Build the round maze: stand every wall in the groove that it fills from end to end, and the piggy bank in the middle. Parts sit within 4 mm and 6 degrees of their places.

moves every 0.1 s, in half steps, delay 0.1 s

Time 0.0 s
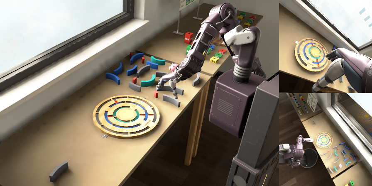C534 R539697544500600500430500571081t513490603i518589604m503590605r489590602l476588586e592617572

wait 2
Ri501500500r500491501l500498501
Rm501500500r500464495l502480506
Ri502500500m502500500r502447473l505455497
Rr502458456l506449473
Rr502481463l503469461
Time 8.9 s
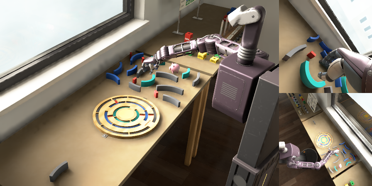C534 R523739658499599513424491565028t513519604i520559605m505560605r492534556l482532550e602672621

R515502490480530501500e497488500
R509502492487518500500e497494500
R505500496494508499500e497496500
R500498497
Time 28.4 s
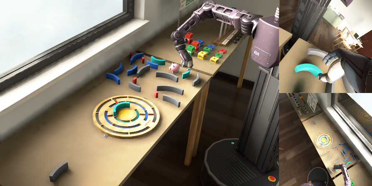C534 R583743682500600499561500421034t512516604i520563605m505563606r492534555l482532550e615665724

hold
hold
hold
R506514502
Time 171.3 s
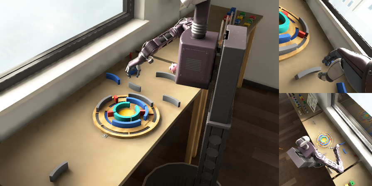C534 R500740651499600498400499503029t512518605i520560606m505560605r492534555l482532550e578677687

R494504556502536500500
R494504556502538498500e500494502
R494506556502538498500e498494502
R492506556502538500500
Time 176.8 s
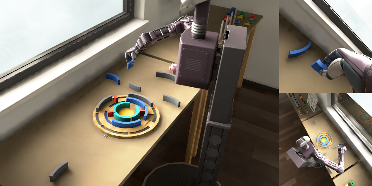C534 R495735677500600500414500550010t512527604i520548605m505550605r491534553l484530549e578675687

R494492454500460500500e500490502
R492492455500460500500e496488503
R492492457500460500500e496494501
R494494456500462500500
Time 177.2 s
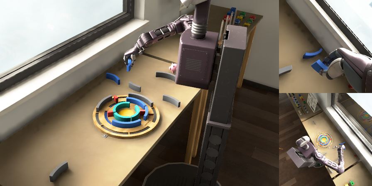C534 R493734668500600500403500523010t512527604i520548605m505550605r491534553l484530549e577674688

R494496456498460500500
R492494457500460500500
R492494457500460500500
R494496454500460500500
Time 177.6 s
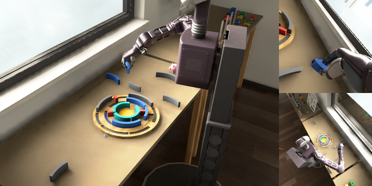C534 R492733659500600500400500494010t512527604i520548605m505550605r491534553l484530549e575674687

R494496456500460500500
R494496456500462500500
R494498456500462500500
R494498454500460498500
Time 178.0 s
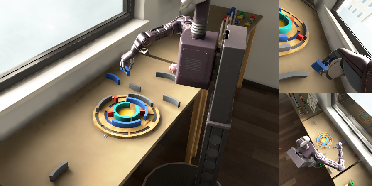C534 R491732650500600500406500467010t512527604i520548605m505550605r491534553l484530549e571676687

R492498457500460500500
R492500457500460500500
R494500456500460500500
R494500454500460500500
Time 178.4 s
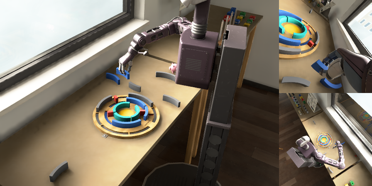C534 R489732641500600500419500441010t512527604i520548605m505550605r491534553l484530549e565677686

R494500454500460500500
R494500456500460500500e462504491
R494502456500460500500
R494504456500460500500
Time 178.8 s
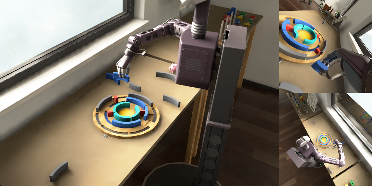C534 R488733632500600500440500420010t512527604i520548605m505550605r491534553l484530549e557679684

R494504456500460500500
R494502456500462500500
R494502454500462500500
R494504456500460500500
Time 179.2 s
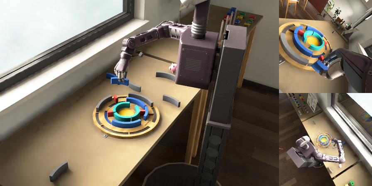C534 R486734624500600500464500407010t512527604i520548605m505550605r491534553l484530549e548682680

R494506456500460500500
R494506456500460500500
R494504456500460502500
R494504454500460502500
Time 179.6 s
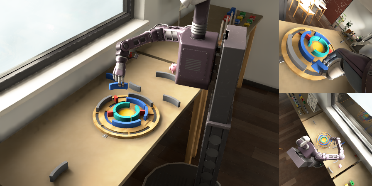C534 R485735615500600500493500400010t512527604i520548605m505550605r491534553l484530549e538685674

R496506454502462500500
R496506456502462500500e453502464
R494506458500464500500e455494466
R494504469500472500500e465488474
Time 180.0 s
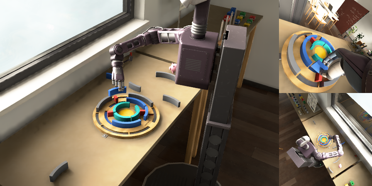C534 R483736606500600500521500402010t512527604i520548605m505550605r491534553l484530549e528685667

R498504480500482500500e476490482
R500502490
R501502496500496500500
R501500496
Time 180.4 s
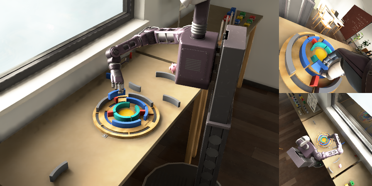C534 R483737604500600500529500404010t512527604i520548605m505550605r491534553l484530549e525684664

hold
hold
hold
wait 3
R502514500500500502500
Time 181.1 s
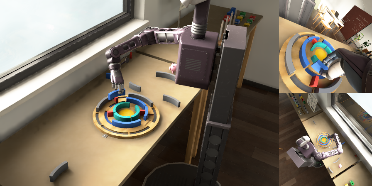C534 R483737603500600500530500404010t512527604i520548605m505550605r491534553l484530549e525684664

R504530499
R504544499500502502500
R502550498
R502542498
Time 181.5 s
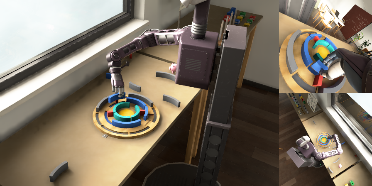C534 R483746604499600500529500404010t512527604i520548605m505550605r491534553l484530549e526689663

R502526498
R502518498
R500514498
R500510498
